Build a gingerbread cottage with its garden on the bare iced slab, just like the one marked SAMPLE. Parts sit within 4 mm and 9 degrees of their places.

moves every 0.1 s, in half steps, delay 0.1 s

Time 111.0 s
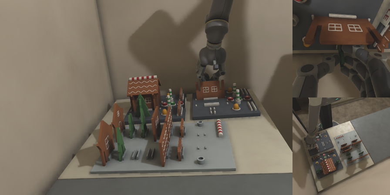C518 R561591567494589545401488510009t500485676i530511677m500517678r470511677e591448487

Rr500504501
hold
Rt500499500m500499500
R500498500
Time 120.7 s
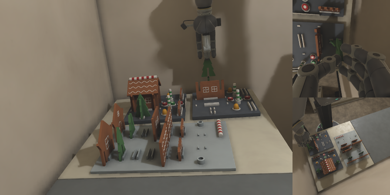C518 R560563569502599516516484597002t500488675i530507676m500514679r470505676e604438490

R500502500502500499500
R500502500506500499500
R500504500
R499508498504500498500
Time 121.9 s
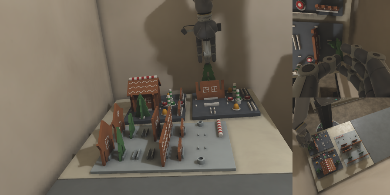C518 R560569569503598520516479597002t500488675i530507676m500514679r470505676e601440490

R500512500
R500512500
R500510500
R500510500
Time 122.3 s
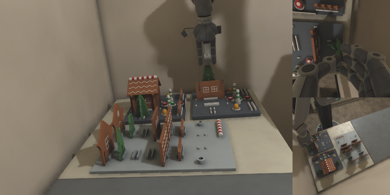C518 R560571569503598520516479597002t500488675i530507676m500514679r470505676e600441491

R500510500
R500510500
R499512498
R501512497
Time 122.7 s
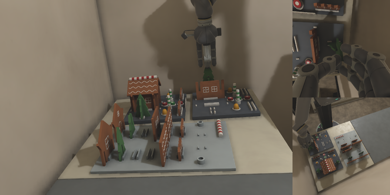C518 R560574569503598520516479597002t500488675i530507676m500514679r470505676e599442491

R502510499
R500510500
R500510500
R500510500
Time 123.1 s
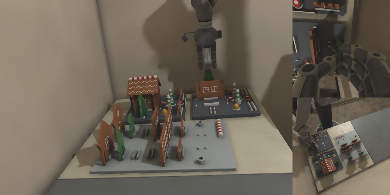C518 R560576569503598520516479597002t500488675i530507676m500514679r470505676e598443492

R500510500t500504499m500490496
R500512500
R500512500
R500510500
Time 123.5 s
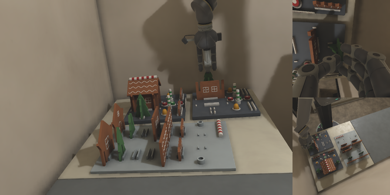C518 R560579569503598520516479597002t500487676i530507676m500513679r470505676e597444492

R500510500
R500510500
R500510500
R500510500
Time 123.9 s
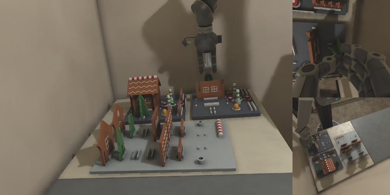C518 R560581569503598520516479597003t500487676i530507676m500513679r470505676e596446493

R500512500e502502510
R500512500e502502510
R500512500e498504505
R502510499e497504504
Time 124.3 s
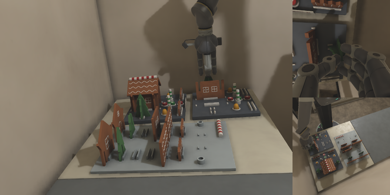C518 R560583569503598521516479597002t500487676i530507676m500513678r470505676e596446495

Re498502501
hold
R500500500
Rt500506497
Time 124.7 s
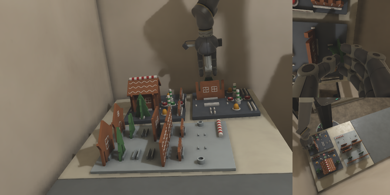C518 R560584569503598520516479597002t500487676i530507676m500513678r470505676e596447495

Rt500503499m500495498
Rt500499500m500499500
Rt500498500i500502500m500501500r500502500
Rt500497500i500503500m500503500r500503500
Rt500496500i500505500m500504500r500505500
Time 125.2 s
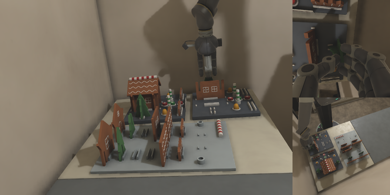C518 R560584569503598520516479597005t500486676i530507676m500514679r470506676e596447495

Rt500494500i500506501m500505500r500508501
Rt500496499i500506501m500502499r500508501
Ri500505501
Rt500499500r500504501
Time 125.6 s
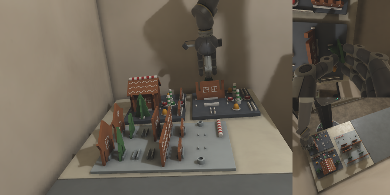C518 R560584569503598520516479597014t500481676i530514677m500518678r470514677e595447495

Ri500502501m500499500
hold
R500498500
R500492500
R500480500
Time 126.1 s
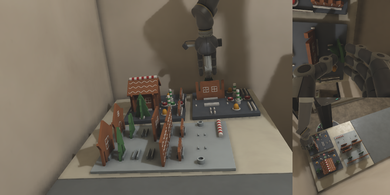C518 R560584569503598520516479597014t500480676i530517678m500517678r470516678e596447495

R494466492501504502500
R482458475499512503500
R466462456496522502500
R455478442496530502500
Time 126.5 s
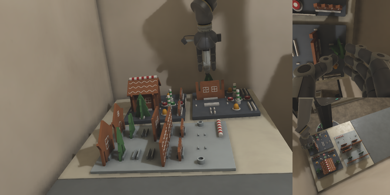C518 R558578567502598520520480596013t500480676i530517678m500517678r470516678e597443491

R447488434495534504500
R446492433495536504500
R448492432497536504500
R446494433496536502500
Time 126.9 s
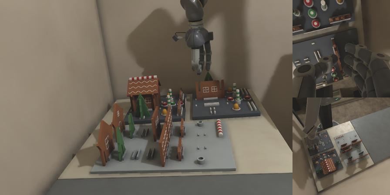C518 R547574552504599516544484588013t500480676i530517678m500517678r470516678e593443481

R446496433496536502500
R447496434496536502500
R449496434496536502500
R448496432497536504500
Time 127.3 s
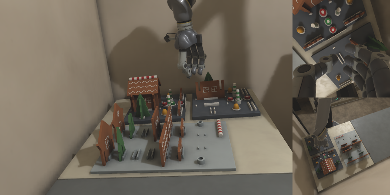C518 R536573537507599512567486573013t500480676i530517678m500517678r470516678e587446471

R446498433496536502500
R446500433496536502500
R447504434498536501500
R449504434498534501500
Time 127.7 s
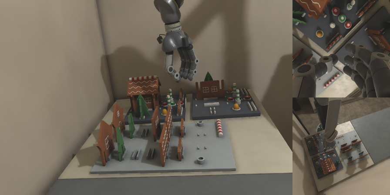C518 R523572520508599508587489548013t500480676i530517678m500517678r470516678e581452460

R448506432498534501500
R447508434497536499500
R446512433497536499500
R446514433497536499500
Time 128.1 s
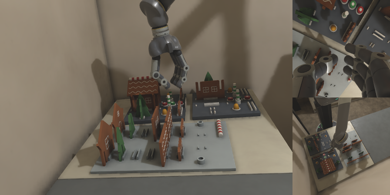C518 R511574505510599504597489522013t500480676i530517678m500517678r470516678e576459452

R449512434497536499500
R449512434499536498500
R451518439500532500500
R457526447500528500500
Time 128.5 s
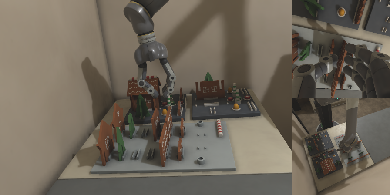C518 R500577489513599500599488495013t500480676i530517678m500517678r470516678e571469446

R472530464497520499500
R489532485
R497524499
R501510502
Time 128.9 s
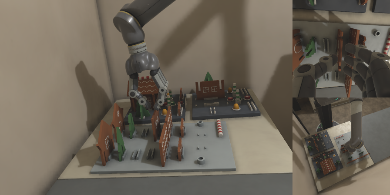C518 R495583483513599498598487483013t500480676i530517678m500517678r470516678e568475446

R503502501501500502500
hold
R500498500
hold
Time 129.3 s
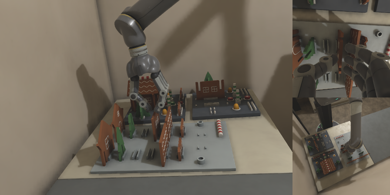C518 R495584483512599498598487483013t500480676i530517678m500517678r470516678e568475445

hold
R500498500
hold
hold
hold
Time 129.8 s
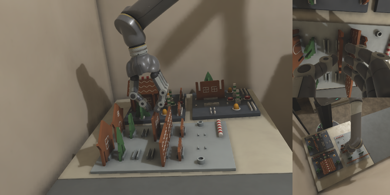C518 R495584483512599498598488483013t500480676i530517678m500517678r470516678e568475445

R502510499
R504522498499500498500
R502530499
R500532500
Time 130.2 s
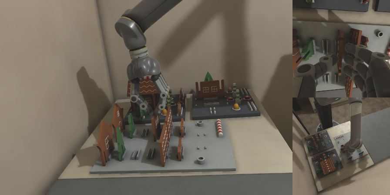C518 R495588483513599498598487483013t500480676i530517678m500517678r470516678e567478446

R500524500
R501514502
R501506502
hold
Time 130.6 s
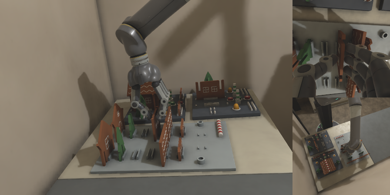C518 R495591483513599498598487483013t500480676i530517678m500517678r470516678e566480446

hold
Rt500505500i500496500m500496500r500496500
R500500500i500495500m500495500r500495500
Rt500506500
Rt500506500i500495500m500495500r500495500
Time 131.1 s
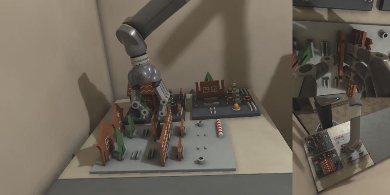C518 R495592483513599498598487483007t500484676i530513678m500514678r470513678e566480446

Rt500501500i500495500m500495500r500495500
Rt500503499i500499500m500499500r500499500
Rt500507496i500498498m500498498r500498498
Rt500512495i500497498m500497498r500497498
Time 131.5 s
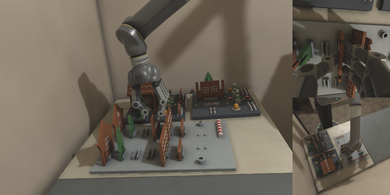C518 R495591483513599498598487483004t500485677i530512679m500512678r470512679e566480446

Rt500512495i500495498m500496498r500495498
Rm500495498
R500494500i500494498r500494498
R500484500
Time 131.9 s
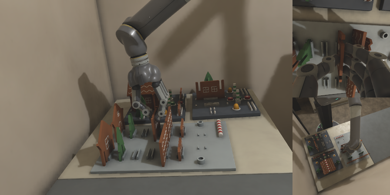C518 R495591483513599498598487483003t500486676i530512678m500512678r470512678e566479446

R500470500
R500454500
R503438501
R513420509500492500500
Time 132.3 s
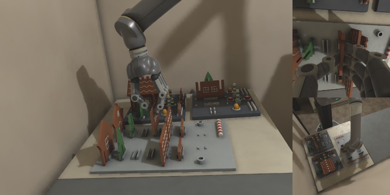C518 R495582483513599498598487483003t500486676i530512678m500512678r470512678e568474445

R525414519498482501500e531434510
R536432529498472501500e534436515
R544458537500464500500
R547478538500462500500
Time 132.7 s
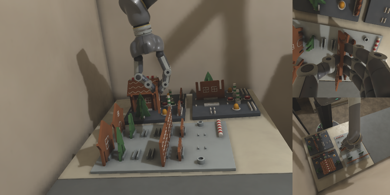C518 R503567489512599500599488503003t500486676i530512678m500512678r470512678e576460447

R547486538500464500500
R547492540500464500500
R547494540499462498500
R547496540499462498500
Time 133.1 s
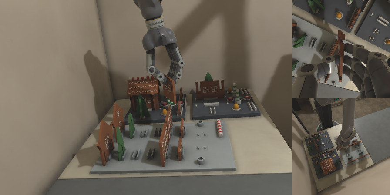C518 R513565498511599503594488532003t500486676i530512678m500512678r470512678e581452451

R547498540500464500500
R549498539500464500500
R549500539499464498500
R547506538499464498500
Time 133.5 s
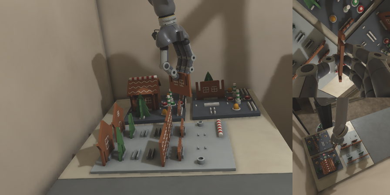C518 R524565507510599505581489557003t500486676i530512678m500512678r470512678e587445456

R547510540499462498500
R547510540499462498500
R547512540499464498500
R547518538501464497500
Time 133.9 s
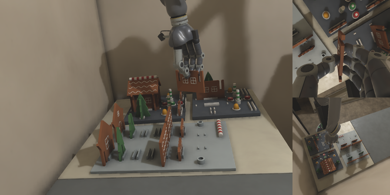C518 R533567515510599507564489576003t500486676i530512678m500512678r470512678e590442460

R548522537501464497500
R549522539501464497500
R547522540501464497500
R547524540501464497500
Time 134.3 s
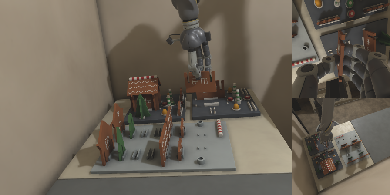C518 R544572524509599510539487591003t500486676i530512678m500512678r470512678e593439466

R546528536499464498500
R535540528499472498500
R525550519501482497500
R511546510502492499500
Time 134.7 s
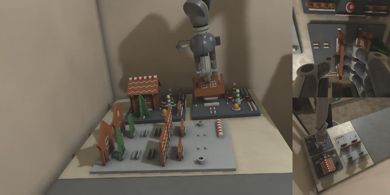C518 R552580531508599512517487598003t500486676i530512678m500512678r470512678e595439473

R503532501
R502516499
R502504499500500500500
hold
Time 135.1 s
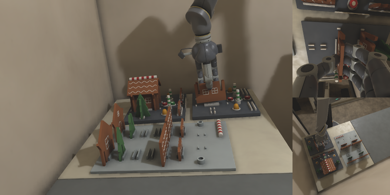C518 R553586532508599513514486598003t500486676i530512678m500512678r470512678e592443476

hold
R500500500
R501502502
R503506501
R503508501
R502508499499500503500
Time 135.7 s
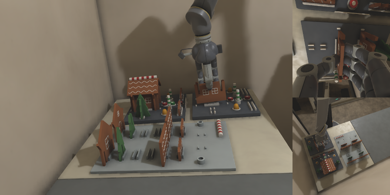C518 R553587532508599512514486598003t500486676i530512678m500512678r470512678e591443476

R500508500
R500506500500500500500
R497506499
R497506499
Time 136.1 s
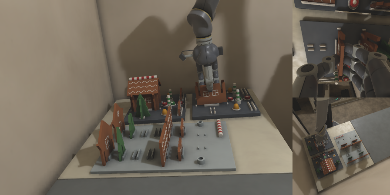C518 R554588532507599512514487598003t500486676i530512678m500512678r470512678e591444477

R502506499502500504500
R506506499502500508500
R506506499502500508500
R504504500501500506500
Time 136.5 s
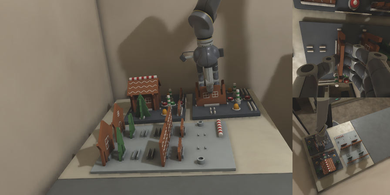C518 R554590532505599513515487598003t500486676i530512678m500512678r470512678e591443478

hold
R502502499
hold
hold
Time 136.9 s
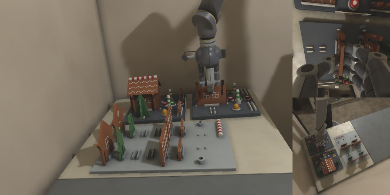C518 R554590532502599513515487598002t500486676i530512678m500512678r470512678e593443478

Rt500507497i500495498m500496499r500495498
Rt500502499i500498499m500499499r500498499
Rt500499500i500501500m500501500r500501500
Rt500498500i500502500m500502500r500502500
Rt500497500i500504500m500504500r500504500
Rt500496500i500504500m500504500r500504500
hold
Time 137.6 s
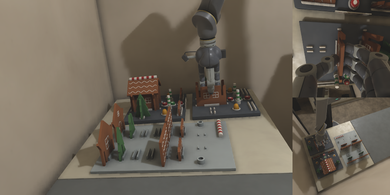C518 R554591532502599513515487598009t500483676i530515678m500515678r470515678e593443479

Rr500503500
Ri500501500
Ri500501500r500501500
R500498500
R500488500
